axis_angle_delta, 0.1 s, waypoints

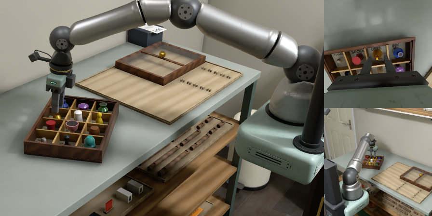R 655 385 68, 8 3 -100, 42 -91 0, 35. Camera -344 1392 834, 46 -75 -47, -83 -56 8

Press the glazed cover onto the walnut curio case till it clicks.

position: -0.2 -8.6 2.0; rotation: 0.25 0.16 -0.95 0.5
